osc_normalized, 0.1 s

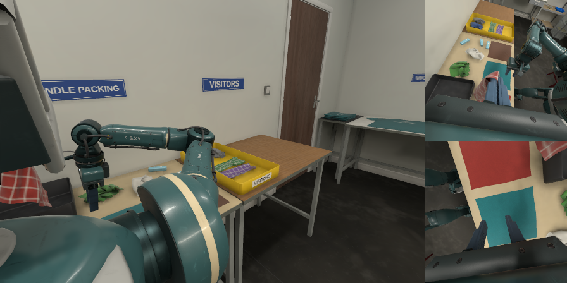R 414 -124 961, 7 12 -99, 100 0 7, 41. L 536 40 1223, -3 -76 -65, -100 3 1, 2. Base. Camera -182 -104 1287, 75 -59 -30, -63 -78 -2

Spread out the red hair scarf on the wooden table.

[0.000, 0.000, 0.000, 0.000, 0.000, 0.000, 0.26, 0.000, 0.000, 0.000, 0.000, 0.000, 0.000, 1.00, 0.000, -0.063, 0.000]
